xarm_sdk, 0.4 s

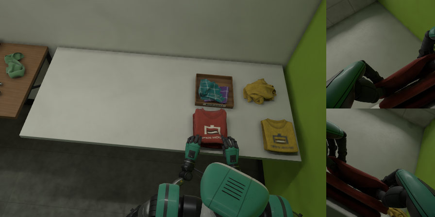R 534 -79 851, 90 27 -34, 34 5 94, 0, tips 24 56 118, 21 81 129, 8 60 128, -13 72 121, -27 74 110. L 530 58 868, 92 -22 -33, -33 3 -94, 2, tips 16 -38 125, 22 -54 127, 5 -54 127, -13 -47 122, -28 -49 110. Base. Camera -254 213 2262, 57 4 -82, 10 -99 2
right.set_servo_cartesian([533.8, -78.8, 851.3, 109.7, -3.0, 105.9])
right.set_gripper_position(0)
right.move_thumb(24.0, 56.5, 118.3)
right.move_index(20.7, 81.0, 129.3)
right.move_middle(7.9, 60.4, 128.3)
right.move_ring(-12.7, 72.4, 121.2)
right.move_little(-27.3, 74.2, 109.7)
left.set_servo_cartesian([530.4, 58.1, 867.9, -109.3, -2.5, -102.4])
left.set_gripper_position(17)
left.move_thumb(16.0, -37.5, 125.2)
left.move_index(21.6, -54.4, 126.8)
left.move_middle(5.1, -54.5, 127.0)
left.move_ring(-12.7, -46.8, 122.0)
left.move_little(-27.6, -49.2, 109.6)
base.move(0.0, 0.0, 0.0)

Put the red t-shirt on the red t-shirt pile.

right.set_servo_cartesian([534.1, -79.6, 853.6, 109.2, -2.8, 105.9])
right.move_thumb(17.0, 53.5, 118.3)
right.move_index(20.7, 76.0, 128.3)
right.move_middle(4.9, 53.4, 124.3)
right.move_little(-27.2, 74.3, 109.6)
left.set_servo_cartesian([530.8, 58.1, 869.1, -109.2, -2.5, -102.4])
left.set_gripper_position(0)
left.move_thumb(17.0, -57.5, 116.2)
left.move_index(20.6, -47.4, 123.8)
left.move_middle(4.1, -52.5, 123.0)
left.move_ring(-13.7, -57.8, 123.0)
left.move_little(-29.6, -58.2, 110.6)
base.move(0.0, -0.1, 0.0)
